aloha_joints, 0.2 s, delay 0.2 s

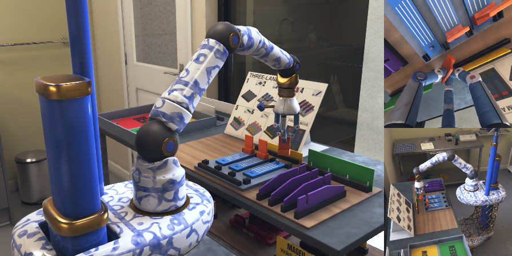R joints -7 39 -1 76 1 65 -25, 606 64 109, 0 0 -100, 86 51 0, 1, tips 0 -10 146, 6 5 146, -5 5 146. Torso joints 527. Base. Camera -420 -849 553, 55 79 -29, 82 -58 -2
[-0.124, 0.683, -0.013, 1.329, 0.009, 1.126, -0.430, 0.01, 0.000, -0.010, 0.146, 0.006, 0.005, 0.146, -0.005, 0.005, 0.146, 0.527, 0.000, 0.000, 0.000]

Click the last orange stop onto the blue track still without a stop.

[-0.169, 0.526, -0.110, 1.528, 0.067, 1.089, -0.049, 0.21, 0.000, 0.016, 0.129, -0.021, -0.015, 0.121, 0.022, -0.015, 0.121, 0.527, 0.000, 0.000, 0.000]
